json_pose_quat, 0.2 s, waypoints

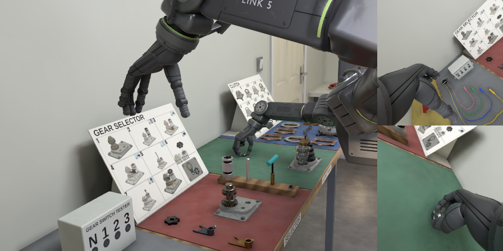R 589 -434 12, 1 0 -100, 75 66 0, 22, tips 13 23 104, 20 58 105, 6 58 105, -8 34 52, -17 33 47. L 348 450 396, 0 0 -100, -100 0 0, 81, tips 13 10 103, 18 -89 104, 3 -90 105, -11 -90 102, -24 -88 86. Base. Camera -10 921 514, 52 -82 -24, -85 -53 -6
{"right": {"position": [0.589, -0.434, 0.012], "rotation": [0.003, 0.414, 0.910, 0.001], "gripper": 0.022, "thumb": [0.013, 0.023, 0.104], "index": [0.020, 0.058, 0.105], "middle": [0.006, 0.058, 0.105], "ring": [-0.008, 0.034, 0.052], "little": [-0.017, 0.033, 0.047]}, "left": {"position": [0.348, 0.450, 0.396], "rotation": [0.001, 0.707, -0.707, 0.000], "gripper": 0.081, "thumb": [0.013, 0.010, 0.103], "index": [0.018, -0.089, 0.104], "middle": [0.003, -0.090, 0.105], "ring": [-0.011, -0.090, 0.102], "little": [-0.024, -0.088, 0.086]}, "base": [0.000, 0.000, 0.000]}

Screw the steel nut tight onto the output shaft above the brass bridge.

{"right": {"position": [0.569, -0.436, 0.036], "gripper": 0.007, "thumb": [0.013, 0.033, 0.102], "index": [0.019, 0.052, 0.104], "middle": [0.005, 0.053, 0.104], "ring": [-0.008, 0.034, 0.050], "little": [-0.017, 0.033, 0.045]}, "left": {"rotation": [0.001, 0.707, -0.707, 0.001]}}
